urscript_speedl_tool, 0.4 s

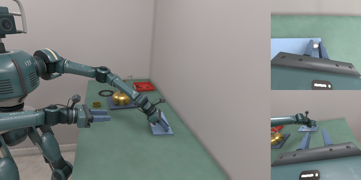R -111 388 639, 89 21 40, 41 0 -91, 40. L 193 553 811, 70 70 -9, -13 0 -99, 20. Base. Camera 590, 1 38 92, 100 -4 0

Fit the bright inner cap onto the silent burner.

speedl(in_tool([0.000, 0.000, 0.000, 0.00, 0.00, 0.00]), a=5) # right
rq_move(163) # right
speedl(in_tool([0.018, -0.008, -0.148, 0.04, -0.02, -0.05]), a=5) # left
rq_move(255) # left
set_base([0.000, 0.000, 0.000])
